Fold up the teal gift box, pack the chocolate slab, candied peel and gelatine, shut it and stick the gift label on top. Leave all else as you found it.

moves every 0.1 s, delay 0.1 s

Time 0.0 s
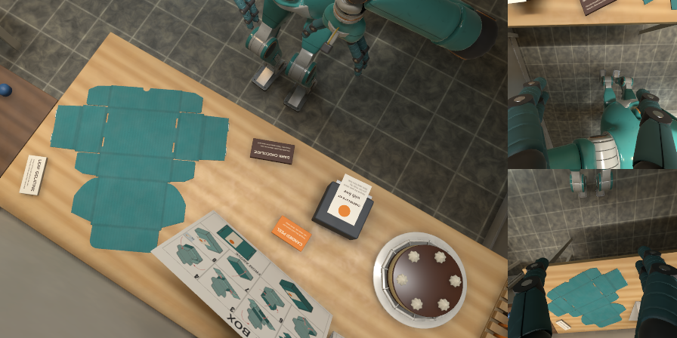C578 R483719400500600500581500441126t500425646i512574647m488574647e430675451 L545710364501600500419501559126t500575645i512426647m488426647e610688360

hold
R500497500e498503497 L500497500
R501490501e497506491 L501490501e502489503
R501482501499500501500e497503488 L501482502499500501500e503481505
R501475501e500497490 L501476502e502477504
R501471501e503492492 L501471501e499476502
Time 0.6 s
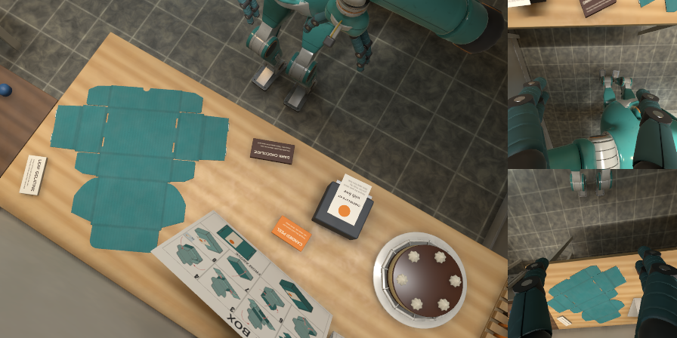C578 R484711401499600498581500441126t500425646i512574647m488574647e430675447 L545703365500600499419500559126t500575645i512426647m488426647e611681361

R501473501500500500500e504489496 L501472501499500500500e499477502
R501477501e504486500 L500477501e500478503
R500478501499500501500e505486501 L500478501e501479504
R501479501e505486502 L501479501e501479504
R501479500e506485504 L501479501e502479505
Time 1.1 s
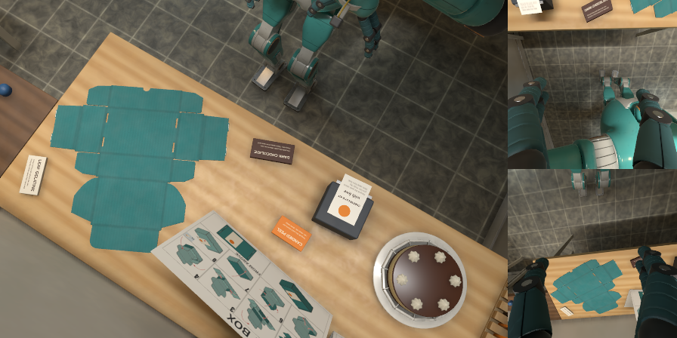C578 R484697401498600497581500441126t500425646i512574647m488574647e432668446 L546689366500600498419501559126t500575645i512426647m488426647e610668363

R500481499e507486505 L500481500e502479506
R499484499501500500500e508490505 L499484498e500481506
R498490498501500499500e508495505 L498490497501500500500e501482508
R498498496502500498500e506503503 L497497496502500499500e501488506
R498505497e502508498 L497504496
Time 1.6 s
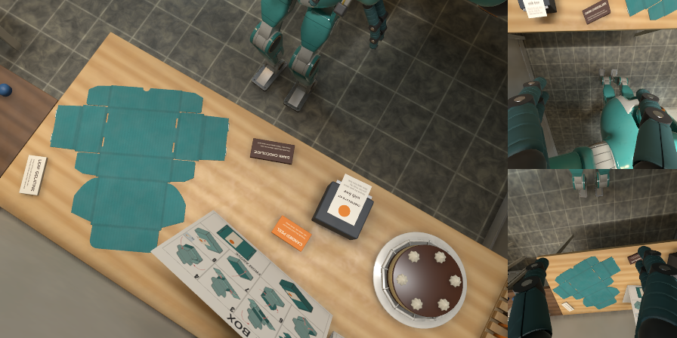C578 R483690401500600499581500441126t500425646i512574647m488574647e437664449 L546681365500600500419500559126t500575645i512426647m488426647e611658367

hold
hold
R501495501
hold
B504498500
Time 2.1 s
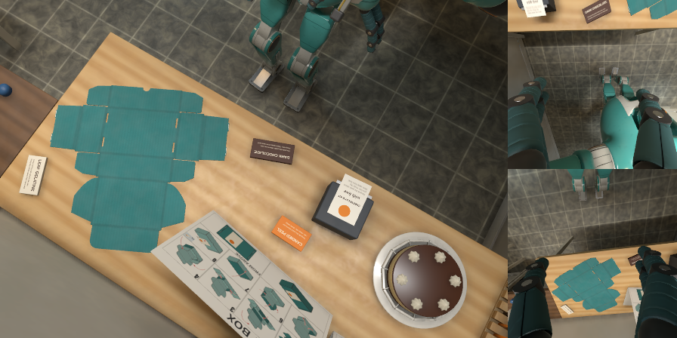C578 R483691400500600500581500441126t500425646i512574647m488574647e436666448 L545683364501600500419501559126t500575645i512426647m488426647e610659366

B513494501
B526489502
B538483502
B548479503
B553476503
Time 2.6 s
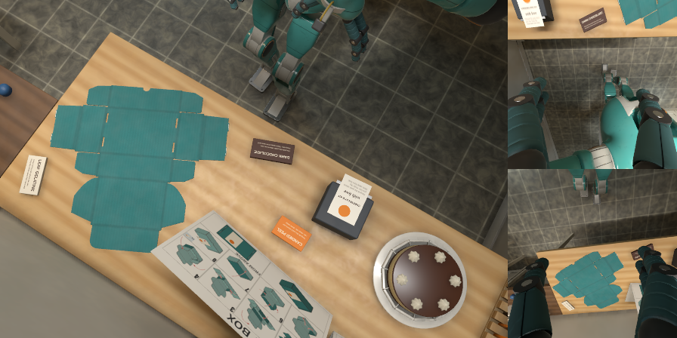C578 R469692391500600500581500441126t500425646i512574647m488574647e422666439 L531683356501600500419501558126t500575645i512426647m488426647e597659358

B555475503
B553476503
B548479503
B541483503
B530487502
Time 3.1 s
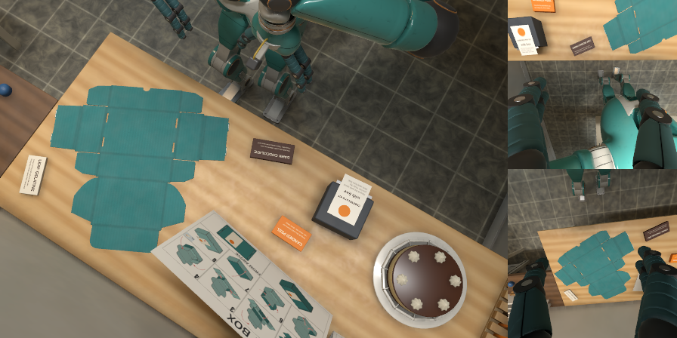C578 R443692375500600500582500442126t500425646i512574647m488574647e396665422 L506683340501600500418501557126t500575645i512426647m488426647e572659344

B517492501
hold
hold
hold
hold
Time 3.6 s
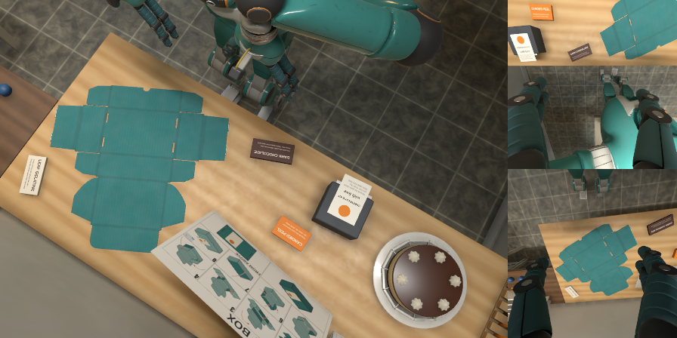C578 R441691374500600500582500442126t500425646i512574647m488574647e393665420 L503682339501600500418501557126t500575645i512426647m488426647e568659342

hold
hold
hold
hold
hold
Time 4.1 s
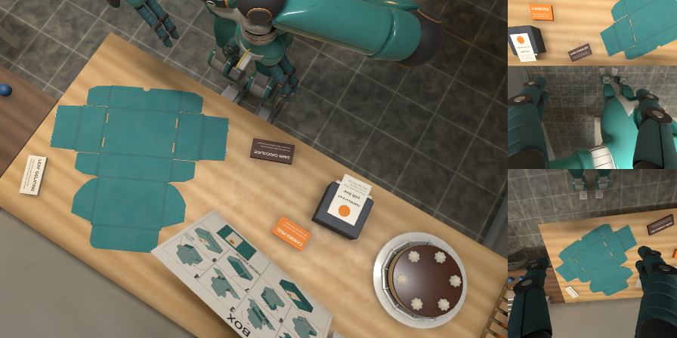C578 R440691373500600500582500442126t500425646i512574647m488574647e392665420 L503682338501600500418501557126t500575645i512426647m488426647e568659342

hold
Lt500501500i500499500m500499500
Lt500507496i500493497m500493497
Lt500516490i500483491m500483491
Lt500523483i500476485m500476485
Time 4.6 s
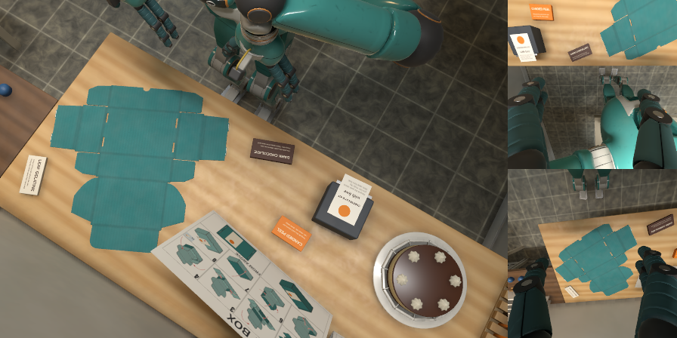C578 R440691373500600500582500442126t500425646i512574647m488574647e392665420 L503683338501600500418501557126t500581642i512420644m488420644e568659342

Lt500521483i500478484m500478484
Li500486489m500486489
hold
Lt500502498
hold
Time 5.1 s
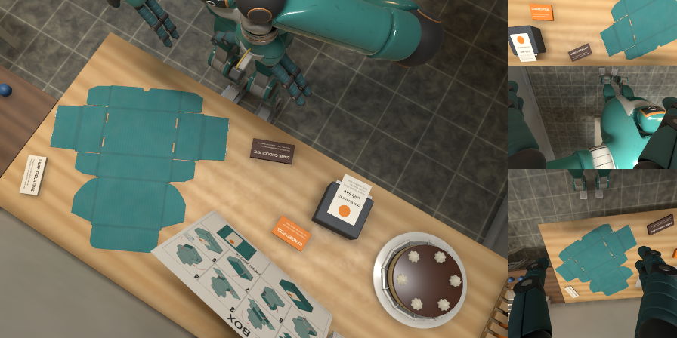C578 R440691373500600500582500442126t500425646i512574647m488574647e392665420 L503683338501600500418501557126t500602625i512398629m488398629e568659342

Rt500499499i500501499m500501499
Rt500493496i500508496m500508496
Rt500483490i500518491m500518491
Rt500477484i500524485m500524485
Rt500479483i500522485m500522485
Rt500487488
hold
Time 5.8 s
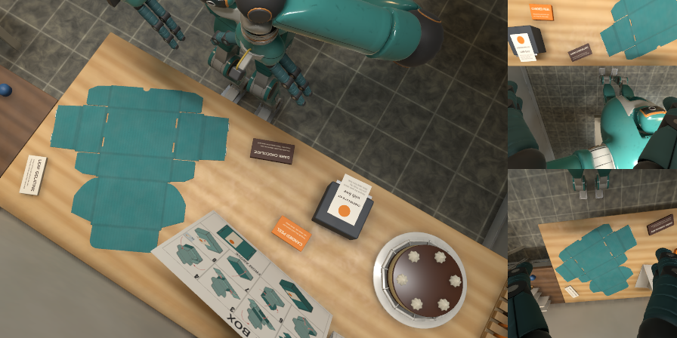C578 R440691373500600500582500442126t500402629i512598632m488598632e392665420 L503682338501600500418501557126t500602625i512398629m488398629e568659342

hold
hold
Rt500506506i500492504m500492504 L482515500500496500500t500493506i500508505m500508505e491496498
Rt500512510i500487508m500487508 L464529499500492500500t500488510i500513508m500513508e480496494
Rt500512510i500488508m500488508 L457535499500491500500t500488510i500513508m500513508
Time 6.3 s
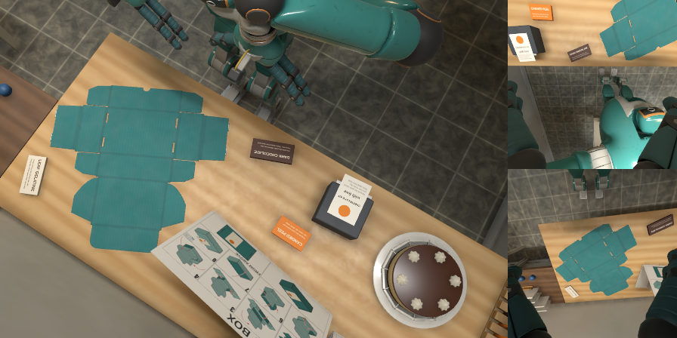C578 R440691373500600500582500442126t500401628i512598631m488598631e392666420 L498687338501600500416501554126t500599628i512402631m488402631e564658340

Rt500513510i500488508m500488508 L457534499500491501500t500489509i500512508m500512508
Rt500512508i500490507m500490507 L458536499500490501500t500489508i500512508m500512508
Rt500512508i500486509m500486509 L459535499500490501500t500489507i500511507m500511507
Rt500511507i500487507m500487507 L458534500500491501500t500492504i500507503m500507503
Rt500510504i500487505m500487505 L458535500500491500500t500499501i500502501m500502501
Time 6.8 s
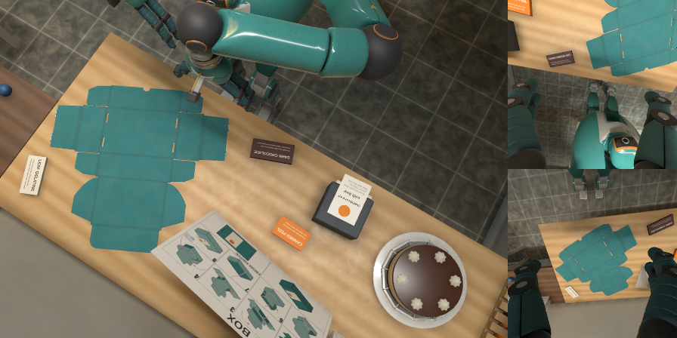C578 R440691373500600500582500442126t500421643i512578644m488578644e392665420 L472708338501600500407501536126t500581642i512421643m488421643e545662334

Rt500509502i500487502m500487502 L458534499500490501500t500498501i500502501m500502501
Rt500507501i500488501m500488501 L458535499500490501500t500485506i500512505m500512505
Ri500488500m500488500 L458534499500491501500t500499501i500499500m500499500e462511499
Rt500503500i500489500m500489500 L459535499499491501500t500487505i500510504m500510504e461516500
Rt500509500i500489500m500489500 L460535498499490501500t500507497i500495498m500495498e462521500
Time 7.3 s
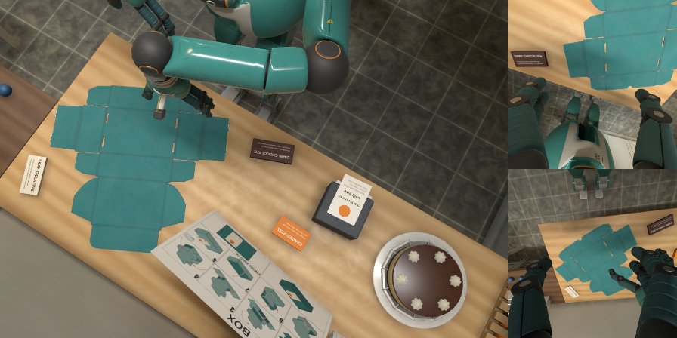C578 R440691373500600500582500442113t500431646i512561647m488561647e392665420 L452725338501600501402501521126t500574645i512426646m488426646e523670333

Rt500510500i500489500m500489500 L462538497500491501500t500505498
Rt500510500i500489500m500489500 L467541494500494501500i500494498m500494498
Rt500509500i500489500m500489500 L472543491499497501500
Rt500508500i500488500m500488500 L477547488
Rt500509500i500488500m500488500 L483546487
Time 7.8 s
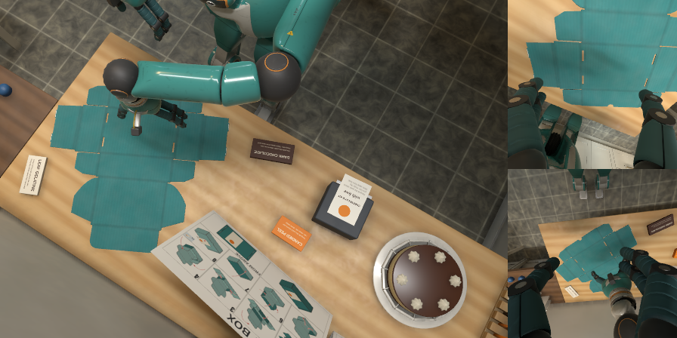C578 R440691373500600500582500442083t500444646i512545647m488545647e392665420 L433747335500600500400500509126t500579643i512422644m488422644e506684335

Rt500509500i500488500m500488500 L490529492
Rt500510500i500489500m500489500 L497509497
Rt500510500i500495500m500495500
Rt500510500i500495500m500495500 L501500500
Rt500511500
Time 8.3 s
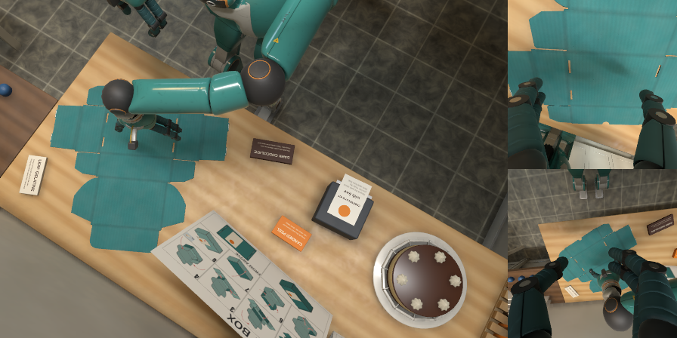C578 R440691373500600500582500442056t500458646i512531647m488531647e392665420 L430757333500600500400500509126t500579643i512422644m488422644e504688336

Rt500511500
Rt500509498i500492498m500492498
Rt500504500i500499500m500499500
Rt500502500i500501500m500501500 L500509500
L500526500
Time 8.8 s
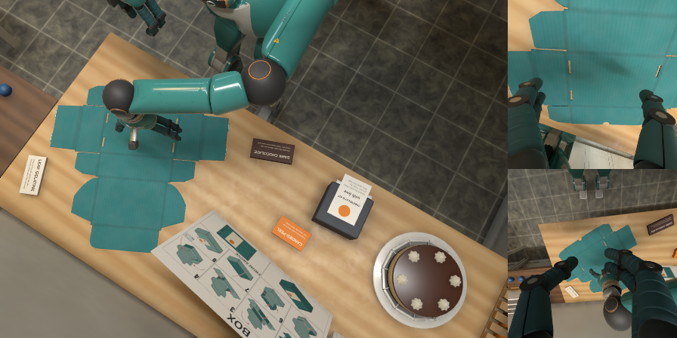C578 R440691373500600500582500442038t500470645i512525646m488525646e392665420 L430758333500600500400500509126t500579643i512422644m488422644e504689336

L500537500
L500537500
L500530500
L500523500
L500514500
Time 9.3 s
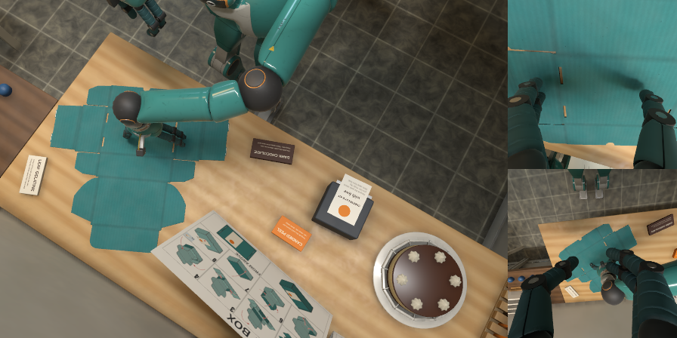C578 R440691373500600500582500442040t500471646i512528647m488528647e392665420 L430775333500600500400500510126t500579643i512422644m488422644e502699336

L500507500
Li500502501m500502501
hold
Li500503501m500503501
L502506501500502501500
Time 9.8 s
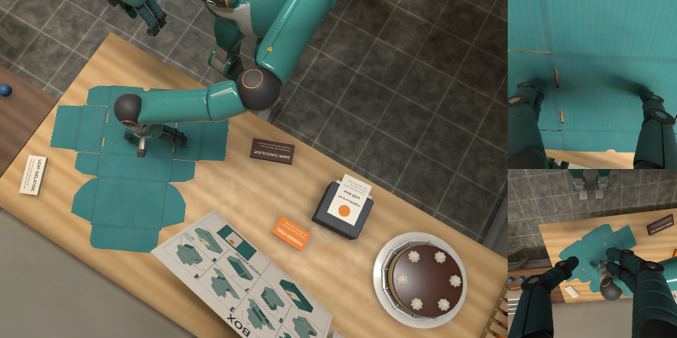C578 R440691373500600500582500442040t500471646i512528647m488528647e392666420 L430776333501600500400501509126t500580643i512420644m488420644e501699337

L505505502500507501500
L507505503501511501500i500503502m500503502
L508505502500512501500t500497501i500501500m500501500
L509506502500513501500t500493503i500503501m500503501
L509506502500513501500t500489504i500507502m500506502
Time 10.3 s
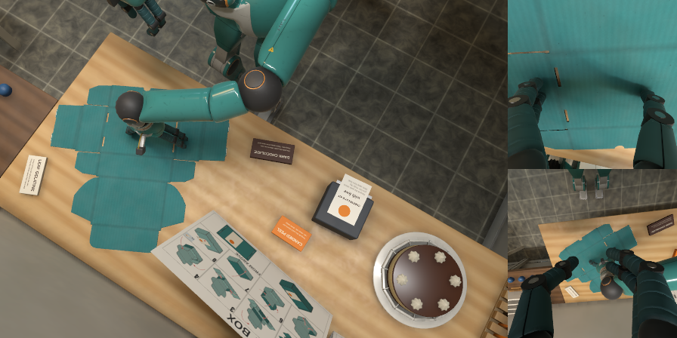C578 R440691373500600500582500442040t500471646i512528647m488528647e392666420 L431776334501600500403501524126t500580643i512422644m488423644e503698335

L509505502500513501500t500488505i500507503m500507503
L509506502500513501500i500508503m500507503
L509507502501513501500t500494502i500504502m500503502
L510507502501513501500t500498501i500500501m500500501
L510508501500513501500t500501500i500498500m500498500
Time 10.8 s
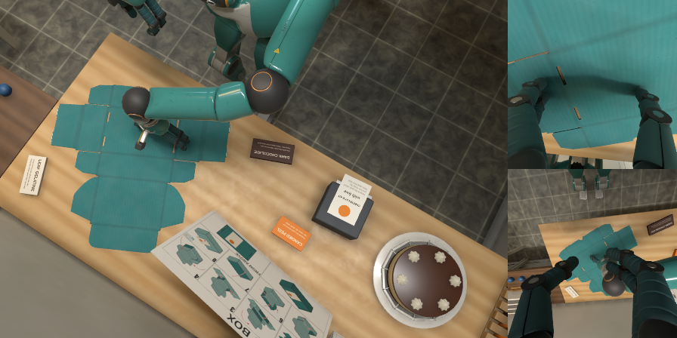C578 R440691373500600500582500442040t500471646i512528647m488528647e392666420 L435775337501600500410501544126t500572646i512428646m488428646e507697334

L510508502500514501500t500503499m500497499
L508507501501511501500i500498499
Lt500502499i500498499m500498499
L504507499i500498499m500498499
Li500498499
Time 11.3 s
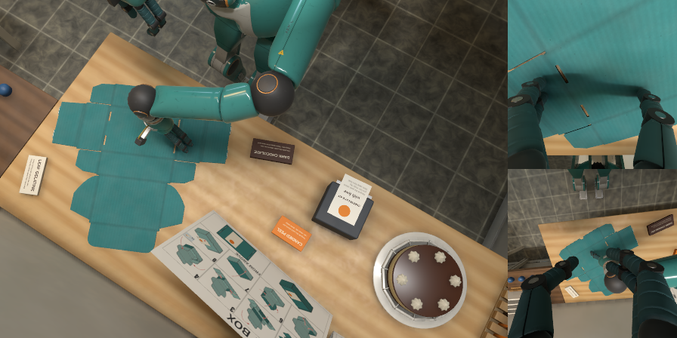C578 R440691373500600500582500442040t500471646i512528647m488528647e392665420 L437776338500600499418501558126t500577644i512425646m488425645e509697333

Lt500501499
L504496498t500486504i500510504m500509504
L506477498502498503500t500472506i500520506m500520506
L509462496503495508500t500459506i500531507m500530507
L515460494504491511500t500464501i500528504m500529504e540478491
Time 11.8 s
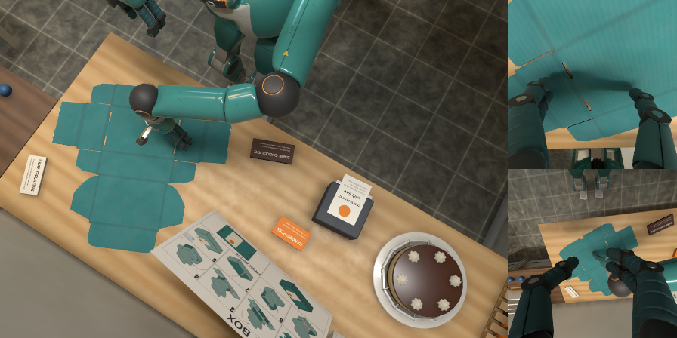C578 R440691373500600500582500442040t500471646i512528647m488528647e392665420 L439767336495600501416496555094t500552650i512442651m488442651e515693331

L520471489505489512500t500515496i500490496m500491496
L519482482505489512500t500519495i500489495m500490495
L517493476506489512500t500515496i500492495m500492495
L515499471505488512500t500497497m500503497
L512502476504491509500t500487499i500507499m500508499
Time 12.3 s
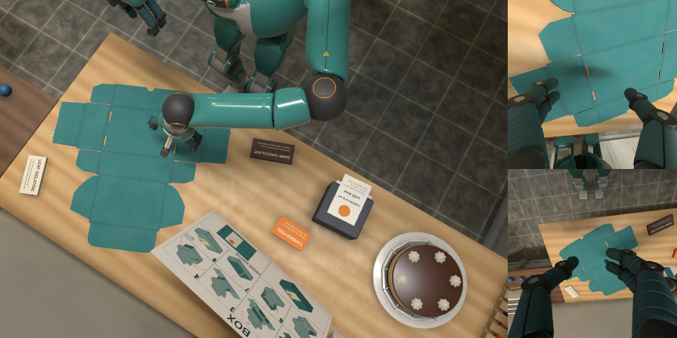C578 R440691373500600500582500442040t500471646i512528647m488528647e392665420 L449758325471595507410470532091t500553646i512445647m488446647e538690327

L506502489502496504500t500486499i500510499m500510499
Lt500491500i500511500m500511500
Lt500497500i500511500m500512500
Lt500499500i500512500m500512500
Lt500497500i500512500m500512500
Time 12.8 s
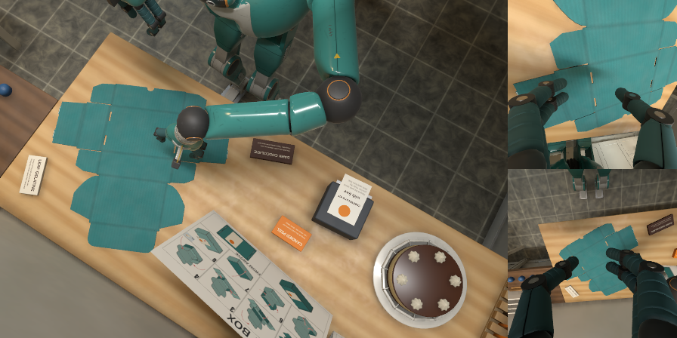C578 R440691373500600500582500442040t500471646i512528647m488528647e392665420 L450758323469595507410468531067t500543646i512458647m488460647e541691327

R500500500 L500500500t500495500i500512500m500512500
Lt500489500i500505500m500505500
Lt500488500i500505500m500505500
L503501495501498502500t500492499i500507499m500507499
L509502482503493507500t500480494i500520495m500519495
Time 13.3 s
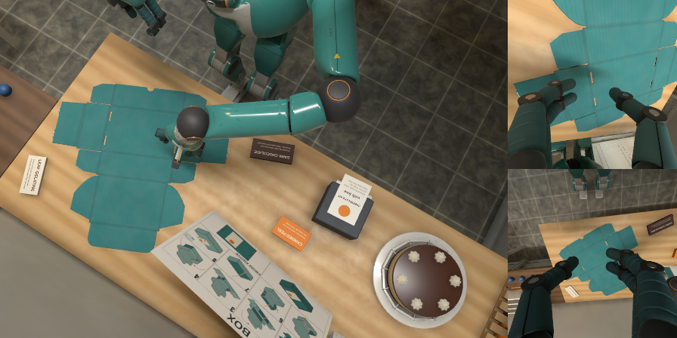C578 R440691373500600500582500442040t500471646i512528647m488528647e392665420 L450758322466594507410465528041t500530645i512472646m488473646e542691327

L514504471504489511500t500497499i500502499m500502499
L516505468505488512500t500502501i500497501m500496501
L514504473504490510500
L507501485502495506500
hold
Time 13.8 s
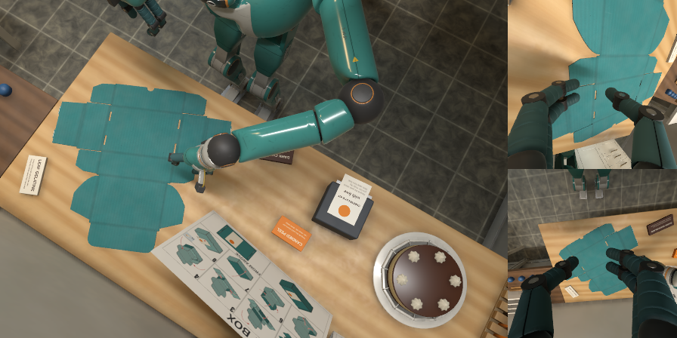C578 R440691373500600500582500442040t500471646i512528647m488528647e392665420 L456760309451587507414450511039t500529645i512473647m488473646e554696328

hold
hold
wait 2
R500501499
R499502497499501500500
R498505493498502500500
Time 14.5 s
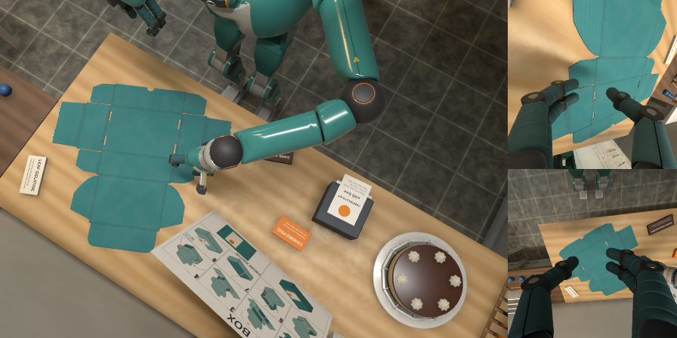C578 R440692372500600499581499442040t500471646i512528647m488528647e392665420 L456760309451587507414450511040t500529646i512472647m488472646e554696328

R497508489496503499500e497502502
R495511484495503499500e496502503
R493513480493504499500e495502503
R491517476492505500500e494505503
R488519473490505500500e493505503
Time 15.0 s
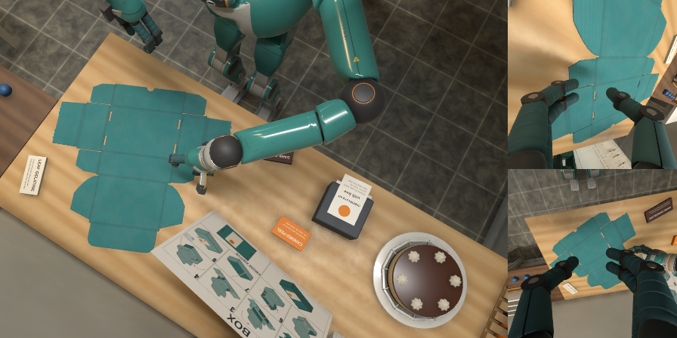C578 R437698363500599489577493437040t500471646i512528647m488528647e390667421 L456760309451587507414450511040t500529646i512472647m488472646e554696328

R484519470489505500500e492505505
R480522467488505501500e491507505
R477523464486505502500e491507506 L500500500
R473526463485504503500e490509507
R469525464484502504500e489509509
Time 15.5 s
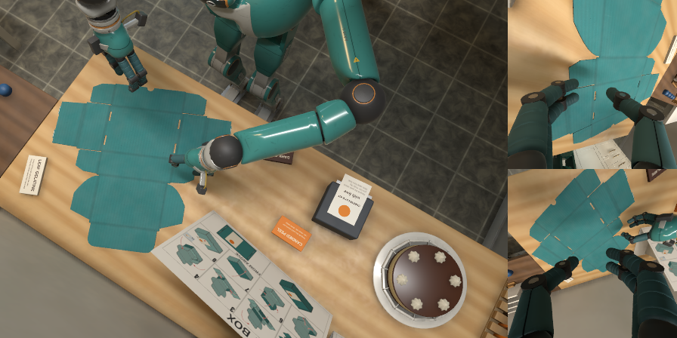C578 R425710345495594467572480433040t500471646i512528647m488528647e386671423 L456760309450587507414450511040t500529646i512472647m488472646e555696328

R466526465483500506500e488509510
R463527466483499507500e487510510
R462528469483497508500e487511511
R461528473483494509500e487511512
R463528478484491510500e487510514
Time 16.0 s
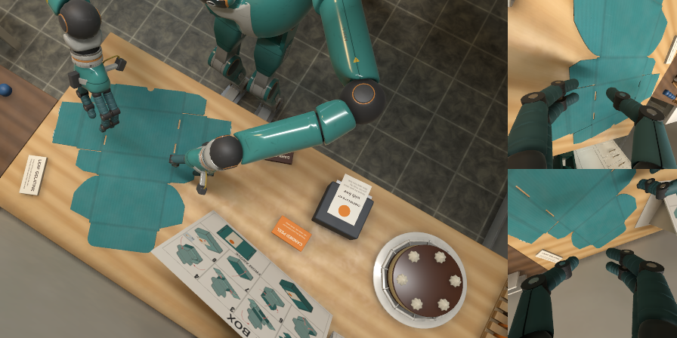C578 R404724327485578440578472444040t500471646i512528647m488528647e380676429 L456760309450587507414450512040t500529646i512472647m488472646e555696328

R465532485486488511500e487512514
R471532490487484513500e487512514
R480532495488478515500e488512514
R492530499489471520500e489513513
R507525503488463525500e491513512
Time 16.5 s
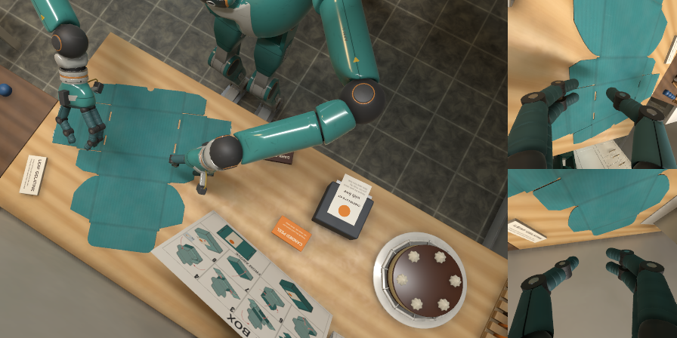C578 R392742322495557418599493489040t500471646i512528647m488528647e374682436 L456760309450587507414450511040t500529646i512472647m488472646e555696328

R522523508488457530500e492513510
R534521514488453534500e493513508
R540522520487451535500
R541520526485450534500
R538518530483451532500
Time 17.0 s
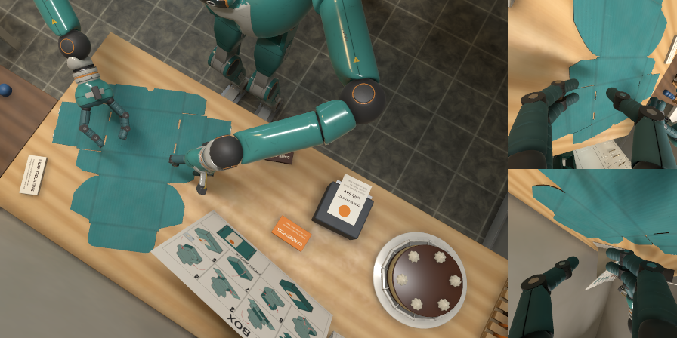C578 R410752330534548419565550557040t500471646i512528647m488528647e371689440 L456760309450587507414450511040t500529646i512472647m488472646e555696328

R530514530482453528500
R518506525482457525500
R505498519483462522500
R494494514485467519500e499505502
R485494512488471517500e499507502
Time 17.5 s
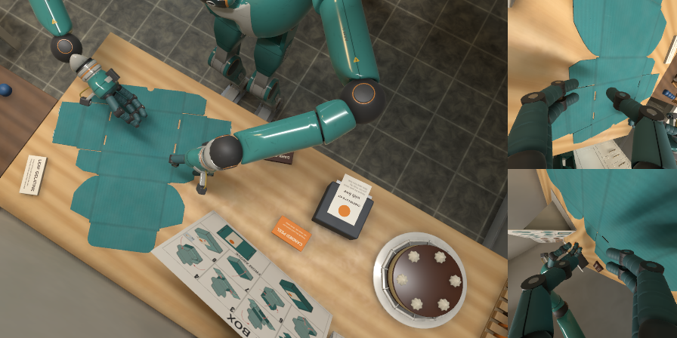C578 R419755343565551443485582556040t500471646i512528647m488528647e369693442 L456760309450587507414450511040t500529646i512472647m488472646e555696328

R479496512491474517500e499505501
R475498513493477517500e499504501
R472500515495479516500e499503501
R469501516497481515500e500502501
R468504517499483514500e500503501
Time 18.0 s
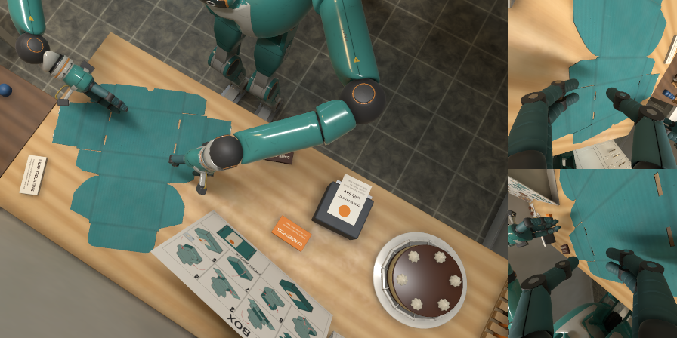C578 R405754352566567466441575530040t500471646i512528647m488528647e369695443 L456760309450587507414450511040t500529646i512472647m488472646e555696328

R468503517500485513500e500502501
R469503517502487512500e500501501
R470502517503489511500e500501500
R472503517503490509500e500502500
R475501515503492508500e500501501
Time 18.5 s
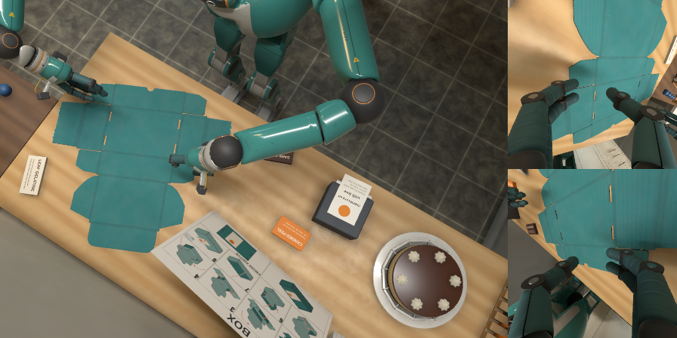C578 R388756362557581483421559516040t500471646i512528647m488528647e368696444 L456760309451587507414450511040t500529646i512472647m488472646e555696328

R479501513503494507500e500501500
R483500512503495505500e500501500
R486500510503496504500e500500499
R490501507503497503500e500500499
R494500504502498502500e500501499
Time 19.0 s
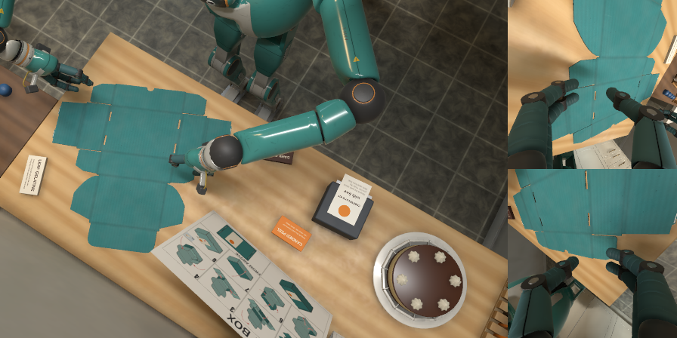C578 R379757369550586493415551512040t500471646i512528647m488528647e368696444 L456760309451587507414450511040t500529646i512472647m488472646e554696328

hold
hold
hold
hold
R500503500 L500503500
R502518501 L501516500
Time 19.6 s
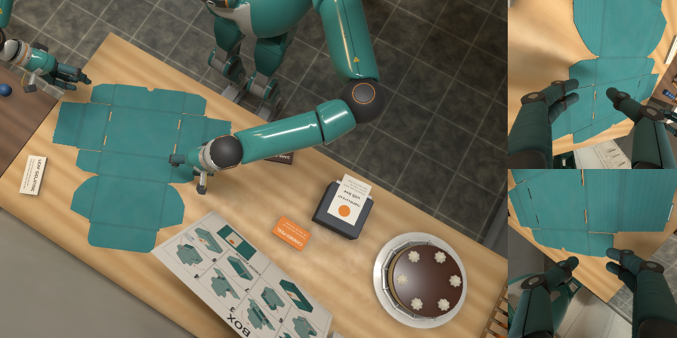C578 R378757369550587493414550512040t500471646i512528647m488528647e368697444 L456760309451587507414450511040t500529646i512472647m488472646e554696328

R504534501 L503530500
R504536500 L503530500
R503528500499501500500 L501522500
R502519500 L500515500
R500514501 L500512501
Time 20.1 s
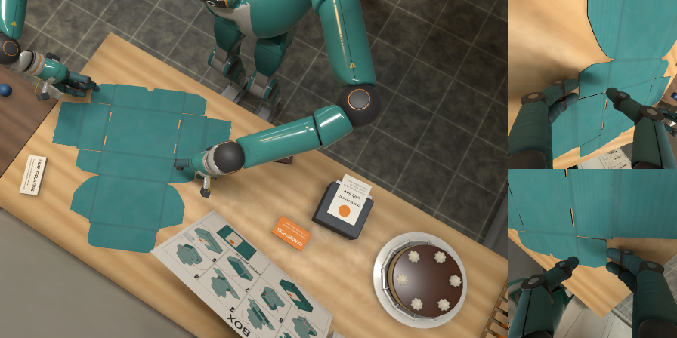C578 R380772369550586493414550512040t500471646i512528647m488528647e369705444 L457772309451587507414450512040t500529646i512472647m488472646e554703328

R499507500 L501507500
hold
R501505500m500503501 Li500497501m500497501
Ri500504501 Li500496501
R502504500m500505502 L499504501i500495501m500495502
R506504500i500505502 L496504506i500494502m500494502
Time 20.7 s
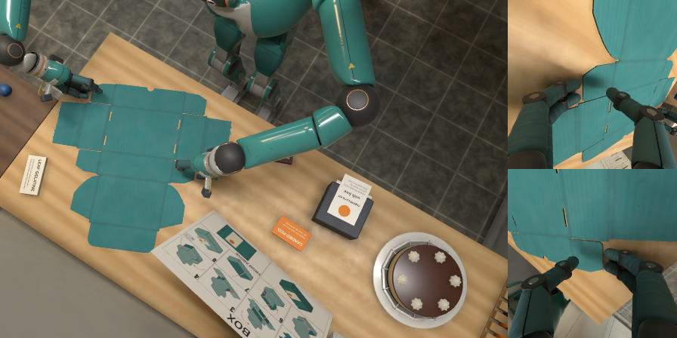C578 R380773369549587492414550512037t500471646i512525646m488525646e369705443 L457774309451587506414450512037t500529646i512475646m488475645e554703328

R510503500i500506502m500506502 L493503510500501500500i500493502
R515504507501503499500 L494504507500504500500m500493502
R517504515501507499500i500506502m500506502 L496504501501507500500i500493502
R518505519501509499500 L497504498501509501500m500493502
R519505520501509499500m500506502 L497505497500509501500m500493502
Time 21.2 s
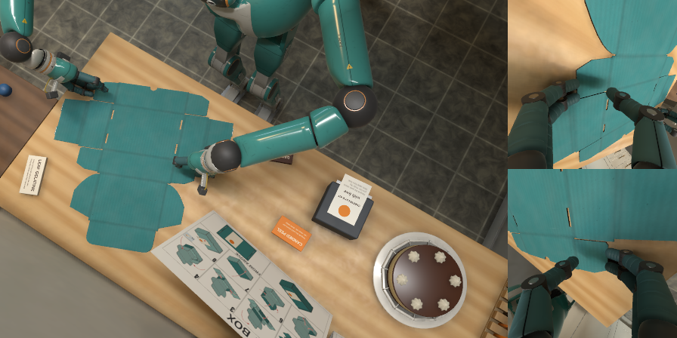C578 R386773373547587488415549519039t500471646i512527646m488527646e366703451 L455773311452587511415450519039t500529646i512473646m488473646e551704328

R519505519501509498500i500506502e492492525 L496505496500509500500
R520505519501509498500m500506502 L496505496500510500500i500493501m500493502
R520506518501509499500 L495505497500510501500
R520506519501509499500i500506501m500506501 L495505497500509501500
R521506518501509498500 L495506498500509500500m500493502
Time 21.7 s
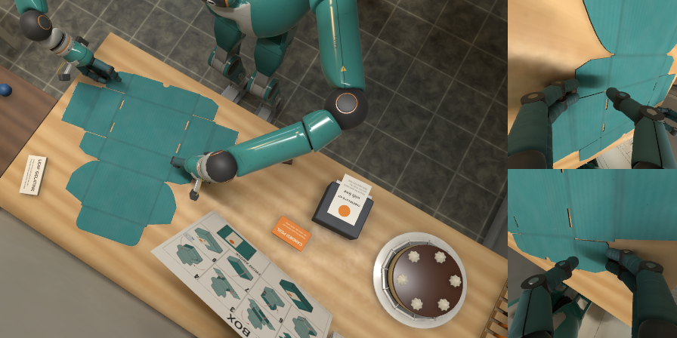C578 R395773381545587481418549531039t500471646i512527647m488527647e363698463 L453773310454587518419450532040t500529646i512472646m488473647e547706328

R521506518501509498500m500507501 L495506498500509500500i500494502
R521506517501509498500m500507502 L494506498500509501500
R521506517502509498500i500507502 L494506499500510501500m500492501
R522506517502509499500 L493506500500510501500
R521507516501509499500 L493506500500509501500
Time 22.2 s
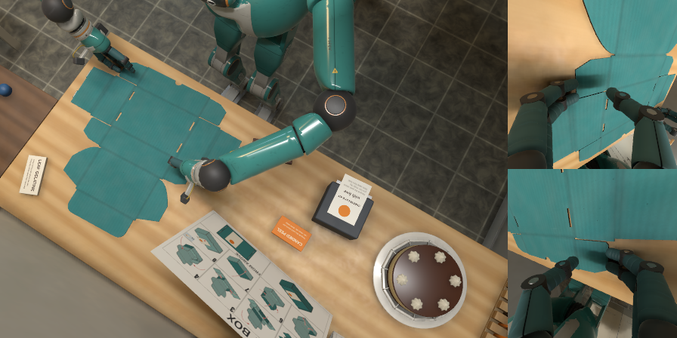C578 R405773389542587473425549544039t500471646i512527646m488527646e362694471 L451773309458587526426450545040t500529646i512472646m488472647e540708328

R514507511m500507502
R506506506501502498500 Li500495502m500493502
R503506503m500508502
Ri500508501
R501504501m500508502
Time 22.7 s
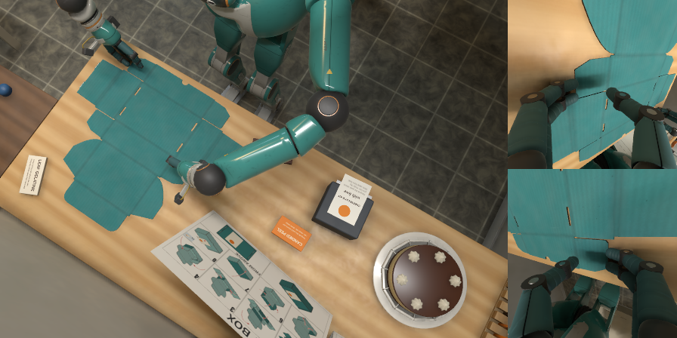C578 R410772391540587470428550549039t500471646i512527647m488527646e362694473 L450773309459587528429450549040t500529646i512472647m488472646e539709328

R492492495501499499500 L500503499
R481480486501498499500 L502499497501500500500
R474478472500498499500i500501500m500502500 L504496495501499500500
R473486463i500495500m500496499e503500475 L505494494m500495501
R473494458i500494499m500494498 L503496494500499501500i500501499m500501500
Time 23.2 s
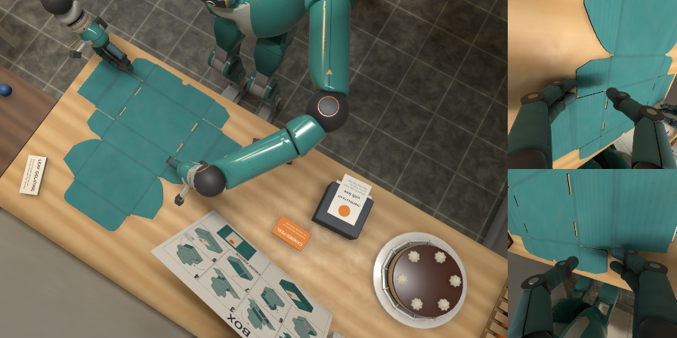C578 R401766384542587472428550548046t500471646i512534647m488534648e362693467 L451772308459587528428450548045t500529646i512468648m488466648e540708327

R473496457 L500498495i500504499m500505499
R474501458 L499503497i500504498m500506498
R474504457 L499505499i500503499
R474507457 L500507500
R477510460 L500507500m500501500
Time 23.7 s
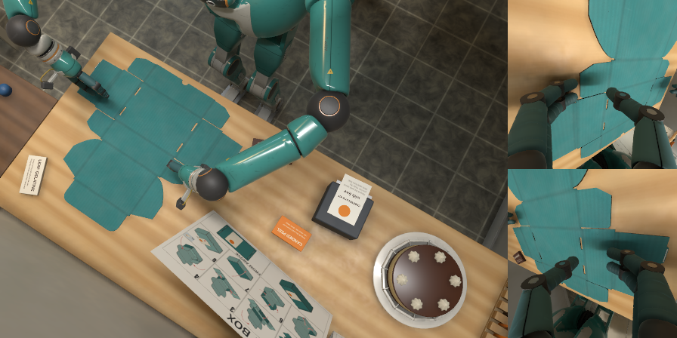C578 R385765358542586473428550548041t500471646i512529647m488529646e367699447 L452772306458586528428450548041t500529646i512471647m488471646e539708328

R486520473 L499507500
R494527488 L499506501
R498520498 L500505501
hold
hold
